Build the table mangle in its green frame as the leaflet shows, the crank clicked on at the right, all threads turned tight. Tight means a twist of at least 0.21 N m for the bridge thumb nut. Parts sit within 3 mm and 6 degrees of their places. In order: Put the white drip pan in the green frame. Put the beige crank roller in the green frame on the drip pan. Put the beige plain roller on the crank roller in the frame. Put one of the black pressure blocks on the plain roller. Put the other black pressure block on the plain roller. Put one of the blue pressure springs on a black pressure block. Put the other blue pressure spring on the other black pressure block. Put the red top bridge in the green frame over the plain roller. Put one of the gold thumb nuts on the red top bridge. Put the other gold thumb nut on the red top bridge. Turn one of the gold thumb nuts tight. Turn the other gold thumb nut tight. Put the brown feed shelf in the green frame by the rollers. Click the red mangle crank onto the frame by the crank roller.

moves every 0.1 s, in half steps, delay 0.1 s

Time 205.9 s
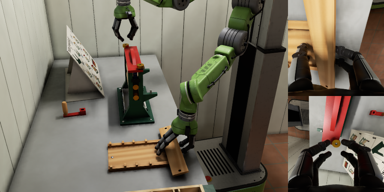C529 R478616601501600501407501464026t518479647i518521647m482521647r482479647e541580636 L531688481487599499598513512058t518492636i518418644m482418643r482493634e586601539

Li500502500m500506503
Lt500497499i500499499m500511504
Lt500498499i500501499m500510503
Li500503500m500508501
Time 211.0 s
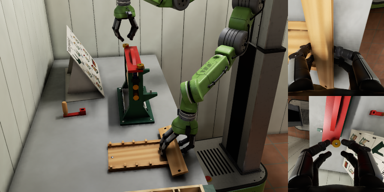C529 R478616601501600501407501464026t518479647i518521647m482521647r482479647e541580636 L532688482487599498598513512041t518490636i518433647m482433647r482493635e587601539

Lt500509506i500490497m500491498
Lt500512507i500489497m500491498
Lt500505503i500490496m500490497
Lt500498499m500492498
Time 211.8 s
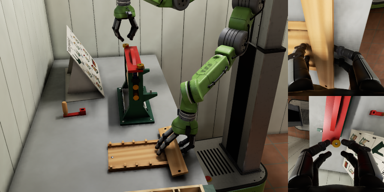C529 R478616601501600501407501464026t518479647i518521647m482521647r482479647e541580636 L532688482487599498598513512059t518493639i518418643m482418643r482493634e587601539

hold
hold
hold
L501498502500498500500r500500501
L501498502500496500500
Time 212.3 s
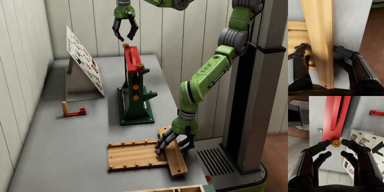C529 R478616601501600501407501464026t518479647i518521647m482521647r482479647e541580636 L532688482487599498598513512057t518490637i518418643m482418643r482493634e587601539

hold
hold
L501492502
L499486503
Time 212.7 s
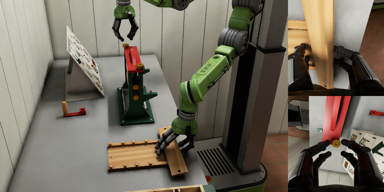C529 R478616601501600501407501464026t518479647i518521647m482521647r482479647e541580636 L532688482487599498598513514057t518491637i518418643m482417643r482493635e587601539

L498484501
L498484501
L498484501
L497486502
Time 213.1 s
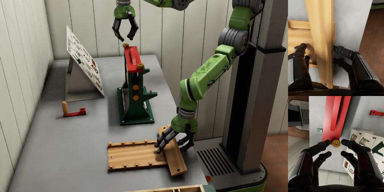C529 R478616601501600501407501464026t518479647i518521647m482521647r482479647e541580636 L531685482487599498598513514057t518490637i518418643m482417643r482493635e587601540

L497486502
L497488502
L498490501
L501492502
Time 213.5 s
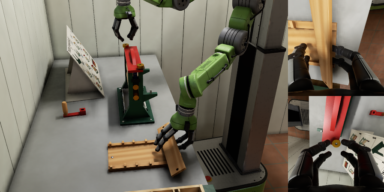C529 R478616601501600501407501464026t518479647i518521647m482521647r482479647e541580636 L530683482487599498598513514057t518490637i518418643m482417643r482493635e587601540

L504496502
L504496502
hold
hold
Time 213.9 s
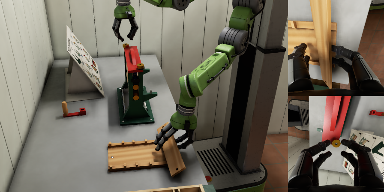C529 R478616601501600501407501464026t518479647i518521647m482521647r482479647e541580636 L530682482487599498598513513057t518490637i518418643m482417643r482493635e587601540

hold
L504496502
L507496503
L508502502
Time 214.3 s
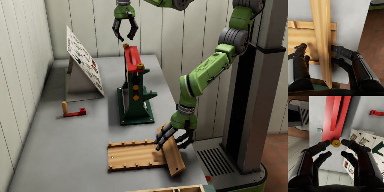C529 R478616601501600501407501464026t518479647i518521647m482521647r482479647e541580636 L531682482487599498598513514057t518490637i518418643m482417643r482493635e587601541

L509508503
L509510503
L508512502
L507512503
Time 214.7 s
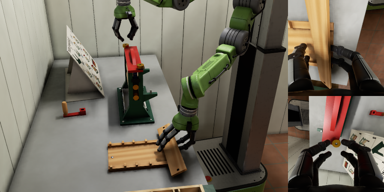C529 R478616601501600501407501464026t518479647i518521647m482521647r482479647e541580636 L532684482487599498598513514057t518490637i518418643m482417643r482493635e588601541

L507510503
L507512503
L506512501
L507506503
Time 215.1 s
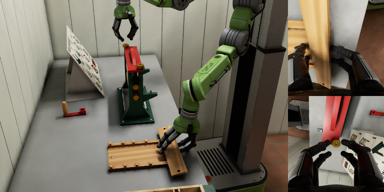C529 R478616601501600500407501464026t518479647i518521647m482521647r482479647e541580636 L533687482487599498598513514057t518490637i518418643m482417643r482493635e588602541

L507500503
L507498503
L507498503
hold
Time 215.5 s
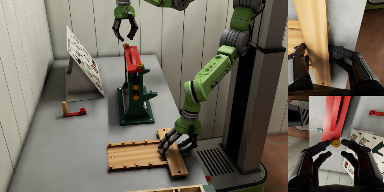C529 R478616601501600501407501464026t518479647i518521647m482521647r482479647e541580636 L535688482487599498598513514057t518490637i518417642m482417643r482493635e589602541

L504498502
hold
hold
L500496500
L500496500499498498500
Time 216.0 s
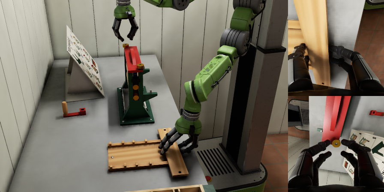C529 R478616601501600501407501464026t518479647i518521647m482521647r482479647e541580636 L535688482487599498598513514057t518490637i518417642m482417643r482493635e589602541

L500496500
L500496500500500500500
hold
hold
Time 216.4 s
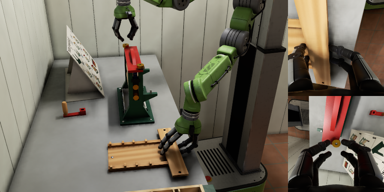C529 R478616601501600501407501464026t518479647i518521647m482521647r482479647e541580636 L535688482488599498598513514057t518490637i518417642m482417643r482493635e589602541

L502498503i500506503m500506503
Li500510504m500510504
Li500510504
Li500515505m500513504
Li500519506m500516505r500500499
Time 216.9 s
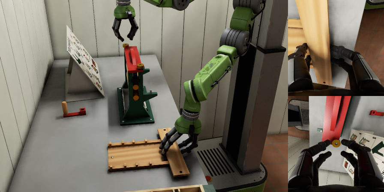C529 R478616601501600500407501464026t518479647i518521647m482521647r482479647e541580636 L535687482487599498598513514053t518492638i518422645m482423645r482493635e589602541

Li500522506m500518505
Li500524506m500520505r500498497
Li500524506m500519505r500496495
Li500522506m500518505r500492494
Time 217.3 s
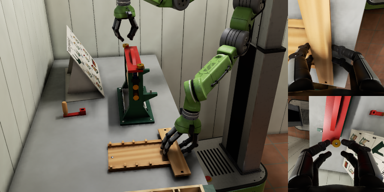C529 R478616601501600500407501464026t518479647i518521647m482521647r482479647e541580636 L534687482487599498598513514051t518496640i518428647m482429647r482497636e589602541

hold
hold
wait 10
L504492502
L504480502
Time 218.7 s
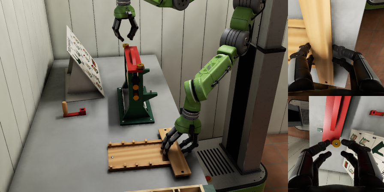C529 R478616601501600500407501464026t518479647i518521647m482521647r482479647e540580636 L535687482487599498598513514051t518496640i518429647m482430647r482497636e589602541

L503470501i500498499m500496499r500494498
L502468503i500495498m500493498r500490496
L501478502i500494497m500492497r500486494
Li500499499r500487492
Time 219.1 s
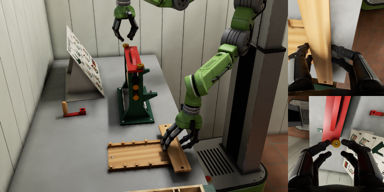C529 R478616601501600501407501464026t518479647i518521647m482521647r482479647e541580636 L535681482487599498598513514052t518492638i518424645m482423645r482490634e590602542

L499498503i500502501m500502500r500495496
Li500503502m500504502r500504502
Li500503502m500504502r500508505
Lm500503501r500507504
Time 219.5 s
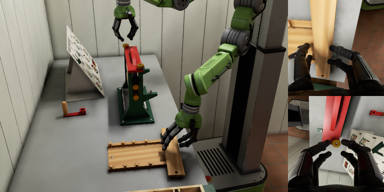C529 R478616601501600501407501464026t518479647i518521647m482521647r482479647e540580636 L535681482488599498598513514049t518490637i518426646m482425646r482487631e590602542

Lr500505502
Lt500504502i500490496m500490496r500504503
Li500487494m500487494r500503502
Lm500489495
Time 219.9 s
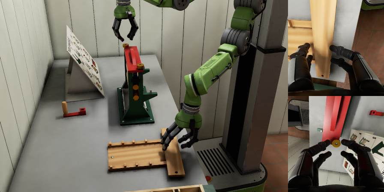C529 R478616601501600501407501464026t518479647i518521647m482521647r482479647e541580636 L535681482488599498598513514054t518492638i518422645m482422645r482493635e590602542

Li500495497
hold
hold
hold
hold
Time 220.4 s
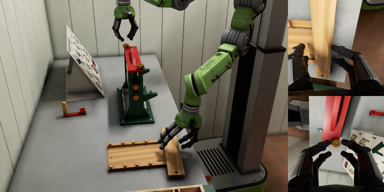C529 R478616601501600501407501464026t518479647i518521647m482521647r482479647e541580636 L535681482488599498598513514064t518494639i518414641m482415641r482495636e590602542

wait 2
L501502497503510501500
L500508493506520501500
L500514493506520501500
L502518496504514499500
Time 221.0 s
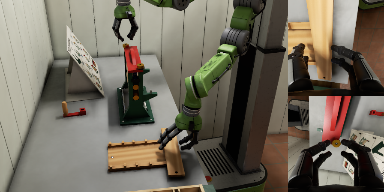C529 R478616601501600500407501464026t518479647i518521647m482521647r482479647e541580636 L535683481487599502599513505064t518494639i518414641m482415641r482495636e589601540

L502518499
L502516499500502500500
L502510503
hold
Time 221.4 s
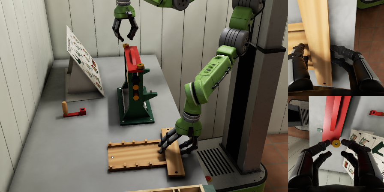C529 R478616601501600501407501464026t518479647i518521647m482521647r482479647e541580636 L535687480488599504599512501064t518494639i518414641m482415641r482495636e587600537

hold
hold
L501500502
hold
hold
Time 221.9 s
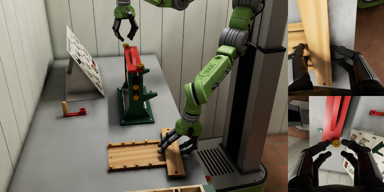C529 R478616601501600501407501464026t518479647i518521647m482521647r482479647e541580636 L535687480487599504599512501064t518494639i518414641m482415641r482495636e587600537

hold
Li500512506m500511506
hold
hold
Li500506503
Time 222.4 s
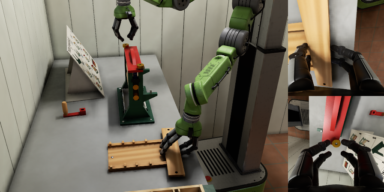C529 R478616601501600500407501464026t518479647i518521647m482521647r482479647e541580636 L535687480487599504599513501055t518495639i518424646m482424646r482495636e586600536

Lt501500499i500508503m500506501r500499500
Lt501499498i500510503m500505501
Lt501498497i500511504r500497499
Lt501496496i500511503m500506501r500496498
Lt500495497r500495497
Lt499495499i500511503m500506502r500494496
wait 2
Lt499500500i500500501m500500501r500499499
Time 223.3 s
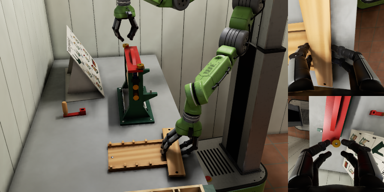C529 R478616601501600500407501464026t518479647i518521647m482521647r482479647e541580636 L535687480487599504599513501052t519494639i518426646m482426646r482495636e587600537

Lm500503503
Lt500501499i500502502m500506504
Li500505503r500498499
Lt501501499i500507503m500509503r500497498
Lt502499500i500508503m500509503r500496498
hold
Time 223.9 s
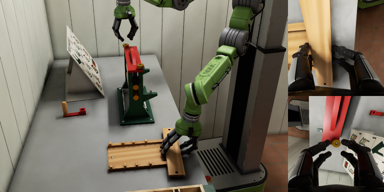C529 R478616601501600500407501464026t518479647i518521647m482521647r482479647e540580636 L535687480487599504599513501055t518496638i518425647m482426647r482496637e587600537

hold
Lt498496499i500500499m500499499r500497499
Lt497495498i500497497m500498498r500496498
Lt496494497i500495496m500496496r500495497
Lt497496499i500499498m500499498r500495497
Lt499500501i500504501m500503500r500496497
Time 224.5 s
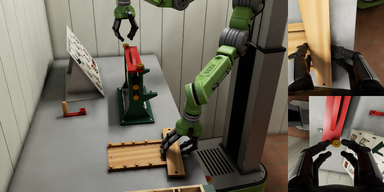C529 R478616601501600501407501464026t518479647i518521647m482521647r482479647e541580636 L535687480487599504599513501055t517493638i518422644m482423645r482494636e587600537

Lt502504502i500509504m500508503r500499498
hold
Lt503501499r500503502
Lt503499497r500502502
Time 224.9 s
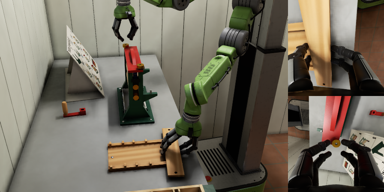C529 R478616601501600501407501464026t518479647i518521647m482521647r482479647e541580636 L535687480487599504599513501055t517495640i518424645m482425645r482494635e586600536

Lt503497495r500502503
Lt501495492r500500501
Lt499493492r500498499
Lt498494495i500499500m500499500r500497499
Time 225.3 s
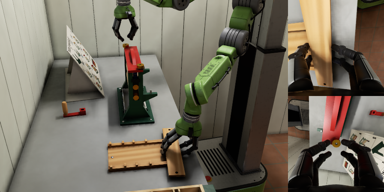C529 R478616601501600500407501464026t518479647i518521647m482521647r482479647e541580636 L535687480487599504599513501053t521495636i518426646m482426645r482497638e587600537

Lt500501501i500491496m500490496r500497499
Lt502505505i500487493m500485492r500497499
Lt503510508i500486492m500485492r500500499
Lt502507505i500498498m500497498r500502500
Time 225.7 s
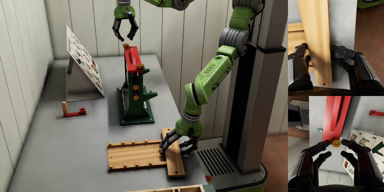C529 R478616601501600501407501464026t518479647i518521647m482521647r482479647e541580636 L535687480487599504599513501065t521496637i518415641m482415640r482494637e587600537

Lt500501501i500505503m500505503
Lt499497499m500508505
Lt498496499i500504503
Lt498497499m500503502
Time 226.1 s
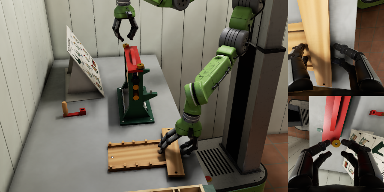C529 R478616601501600501407501464026t518479647i518521647m482521647r482479647e541580636 L535687480487599504599512501067t521499640i518416641m482416641r482496637e587600536

Lt498498500i500501501
hold
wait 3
L499498503
hold
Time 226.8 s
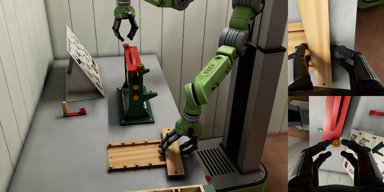C529 R478616601501600501407501464026t518479647i518521647m482521647r482479647e541580636 L535687480487599504599512501062t519496640i518418643m482418643r482496637e586600536

hold
L501498502
hold
Lt500493495i500506503m500506503r500494494
Li500507502m500508503
hold
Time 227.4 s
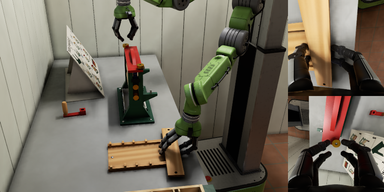C529 R478616601501600501407501464026t518479647i518521647m482521647r482479647e541580636 L534687480487599504599512501056t519493637i518421644m482421644r482493634e586600536

Lt499496497i500504501m500506502r500497497
Lt499495495i500507502m500508502r500496496
Lt499494494i500510503m500509503r500494495
Lt500492492r500493495
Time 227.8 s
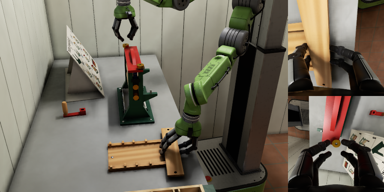C529 R478616601501600501407501464026t518479647i518521647m482521647r482479647e541580636 L534687480487599504599512501052t518491635i518422644m482423644r482491631e586600536

Lt500491491r500493495
Lt500491491
hold
hold
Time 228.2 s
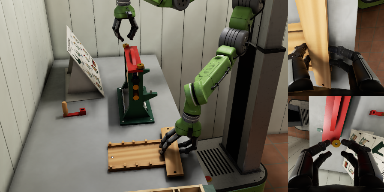C529 R478616601501600501407501464026t518479647i518521647m482521647r482479647e541580636 L534687480487599504599512501051t518488631i518421643m482421643r482489629e586600536

hold
hold
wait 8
L501492502499500506500
L501488502497500509500
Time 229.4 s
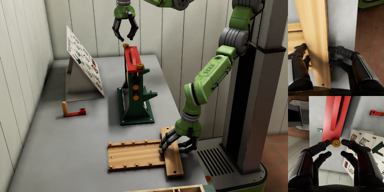C529 R478616601501600501407501464026t518479647i518521647m482521647r482479647e541580636 L534687480487599504599513501051t518488631i518421643m482421643r482488629e586600536

L501488502496500512500
L502488503498500511500t501502499r500505504
L504492502499500506500t501506500i500503501r500511509
Lt501510502i500504501m500504501r500507506
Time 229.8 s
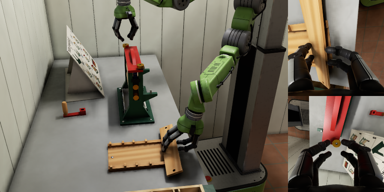C529 R478616601501600500407501464026t518479647i518521647m482521647r482479647e541580636 L534685480479598502598521501038t518485627i518430646m482430647r482488629e590602540

Lt500502498r500501501
Lt500498498
Lt499495497
Lt500497500r500498499
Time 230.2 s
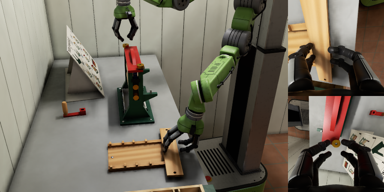C529 R478616601501600501407501464026t518479647i518521647m482521647r482479647e540580636 L534685480479598502598521501039t519488625i518433647m482433647r482492632e590602540

Lt500499503r500499499
L501488502t500501505
L501472502t500500502
L501464502
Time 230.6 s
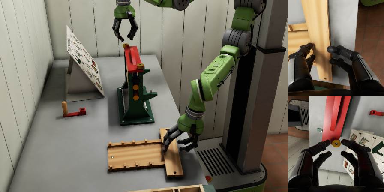C529 R478616601501600501407501464026t518479647i518521647m482521647r482479647e541580636 L534683480479598501598521501038t519487629i518433647m482433647r482490631e590602540

L502464503t500499498
L501474502t500501501
Lt500502504
Lt500503506
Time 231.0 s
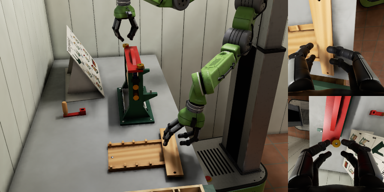C529 R478616601501600500407501464026t518479647i518521647m482521647r482479647e540580636 L534677480479598501598521501037t519487629i518433647m482433647r482490631e591602542

L501498502t500502505
Rt500499500r500499500 Lt500508506i500514502m500513502r500508505
R511498502507492503500i500501500m500501500 L496490493501500497500t500541512i500532499m500532499r500545515
R526498502518480505500e525484491 L488480482500498493500t500548511i500523499m500524499r500549514e488492486
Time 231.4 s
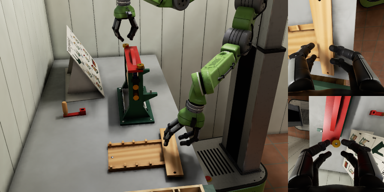C529 R478616601501600501407501464027t518479647i518521647m482521647r482479647e540580636 L534677480479598502598520501037t519494637i518441648m482440648r482495634e591602541

R543498500531468511500e544474487 L481472474498498489500t500542506i500509498m500510498r500542508e469484468
R555498500540458514500e532486491 L480470473499500488500e464474464
R562498500546454515500e567474489 L480470470499500488500e477482477
R563502501546452515500 L481472472499498488500
